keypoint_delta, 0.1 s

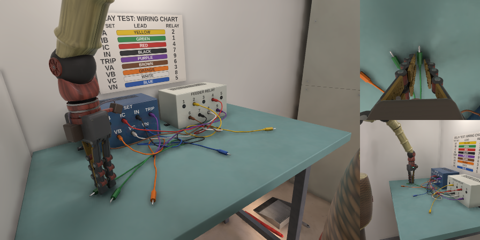R -214 286 416, 0 100 0, -85 0 53, 19. Base. Camera 309, -2 32 95, 100 7 0

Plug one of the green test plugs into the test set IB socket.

R501502501505500496493500503
